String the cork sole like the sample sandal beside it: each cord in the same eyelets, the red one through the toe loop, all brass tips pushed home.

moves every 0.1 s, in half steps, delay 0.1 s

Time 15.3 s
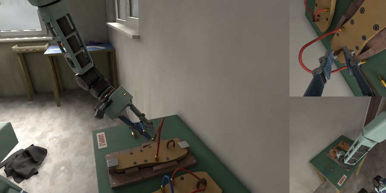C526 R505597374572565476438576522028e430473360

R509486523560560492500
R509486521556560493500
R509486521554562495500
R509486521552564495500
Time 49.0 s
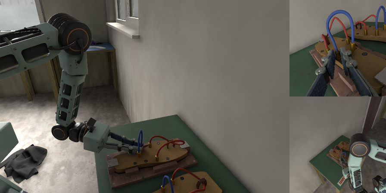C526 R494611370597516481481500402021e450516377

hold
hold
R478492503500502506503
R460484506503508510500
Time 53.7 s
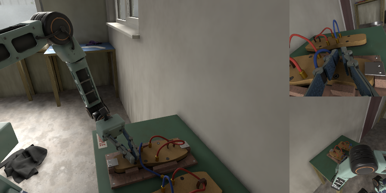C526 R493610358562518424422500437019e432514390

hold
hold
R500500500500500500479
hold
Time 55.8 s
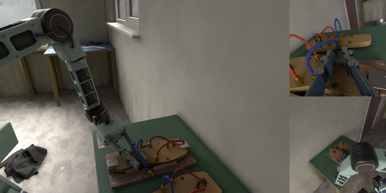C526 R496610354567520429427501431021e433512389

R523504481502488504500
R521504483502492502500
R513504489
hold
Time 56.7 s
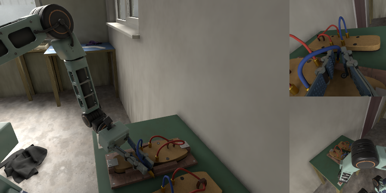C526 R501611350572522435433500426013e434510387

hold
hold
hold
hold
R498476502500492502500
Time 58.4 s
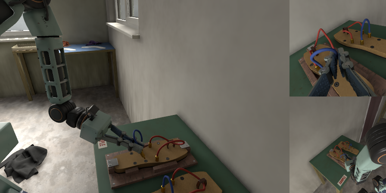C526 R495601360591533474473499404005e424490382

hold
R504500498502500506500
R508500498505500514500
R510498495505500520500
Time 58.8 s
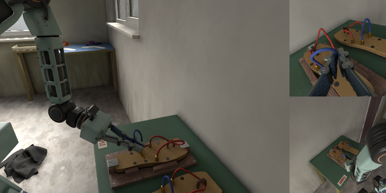C526 R495601360590535474473500404005e425489381

R512500495507498524500
R514502495508498526500
R514502497508498526500
R512502497507498524500
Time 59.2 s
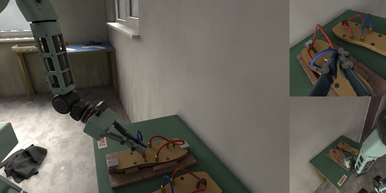C526 R498601359583551477473500404005e427479371

R512502497507498524500
R512504497505496522500
R510506497505496518500
R506506498503498514500
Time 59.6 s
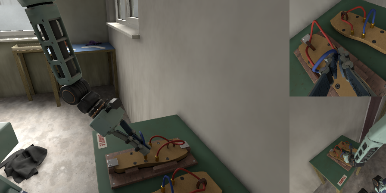C526 R501602358573566481475500403005e428472361

R504506500503498512500
hold
R502502500
hold
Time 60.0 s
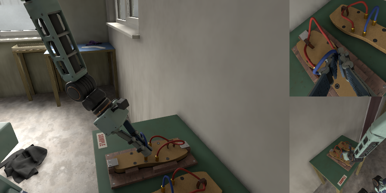C526 R502603358568572484477500403005e428470357

hold
hold
R500504500
R500504500500500500516
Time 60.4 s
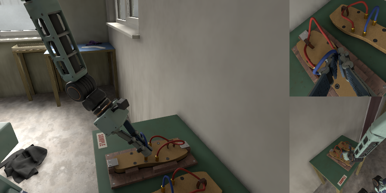C526 R502603358568572484477500403005e428470357

hold
hold
hold
R500500500500502498500
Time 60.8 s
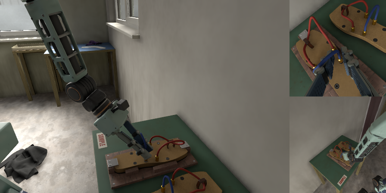C526 R502603358568572484477500403021e429470358

R498504500497500490500
R496508500495498480500
R496512500492498470500
R494516500492498462500
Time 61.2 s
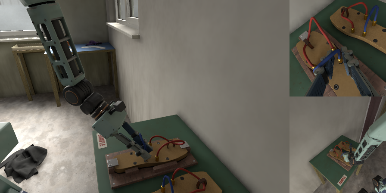C526 R501604358573566483477500403021e430473361

R492516502492496460500
R494514500492496460500
R496512500492498466500
R496510500495498476500
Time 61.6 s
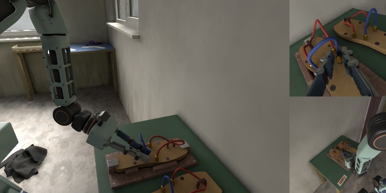C526 R500607358589542482480500402021e433491377

R498504498497498488500
hold
hold
hold
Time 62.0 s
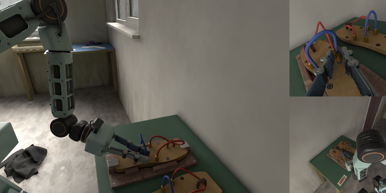C526 R500608358593531482481500402021e433500383

R500500500500500500479
hold
hold
hold
hold
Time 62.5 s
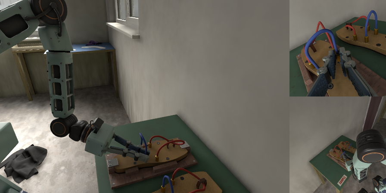C526 R500608358593531482481500402011e433500383

hold
R498510498
R498526500
R498534500
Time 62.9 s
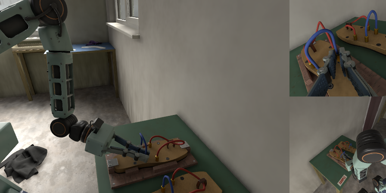C526 R500609358594530482481501402010e433501383

R498532500
R498532500
R498532500
hold
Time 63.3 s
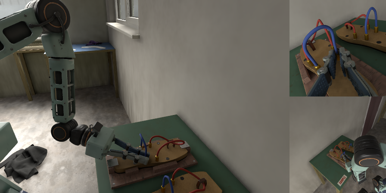C526 R500611358595527482481501402010e434506386

hold
R498516500500502506500
R498504500500502502514
R498502498
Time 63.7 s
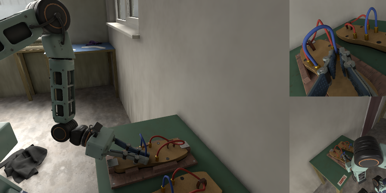C526 R500611358595526481480501402010e434506386

R500500498500500502500
hold
hold
R500502500
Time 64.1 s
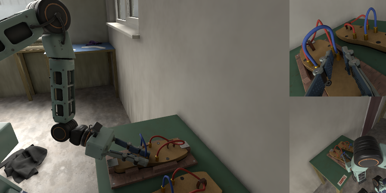C526 R499611358595527481480501402024e433506386

hold
hold
R480492505500500502500
R460482508500500506505
R449468511503500510500
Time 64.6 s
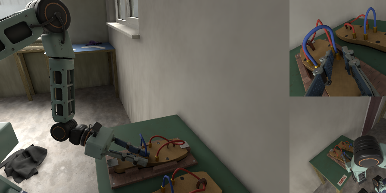C526 R498610358594528481480501402024e432505386

R449460511503500514510
R459440511503500520500
R472424508503500524505
R484430503505500522500
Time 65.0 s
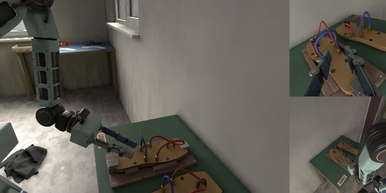C526 R487601361591538482480500402036e425487379

R490450503503500516500
R496474502
hold
hold
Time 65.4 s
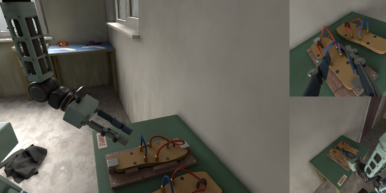C526 R484590361585549483480500402040e418468363

hold
R505524514500500492495e509536546
R510548529497500484487
R514564539495500480500
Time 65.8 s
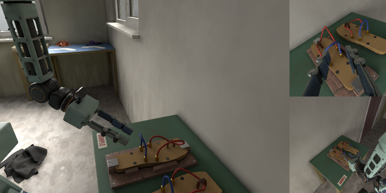C526 R485591362586547483480501402037e419471367

R516568537497500478495
R524560527497500482500
R533548516497500488500
R538530504
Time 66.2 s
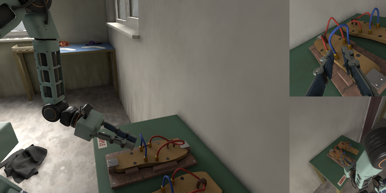C526 R489605370592533481480500402023e424494386

R534516496
R520506495
hold
R500500500
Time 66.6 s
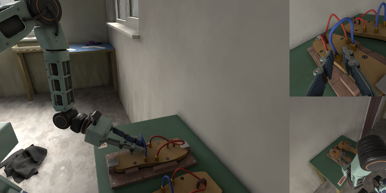C526 R496610370593531481480500402023e427500387

R500500500500500500477
hold
hold
hold
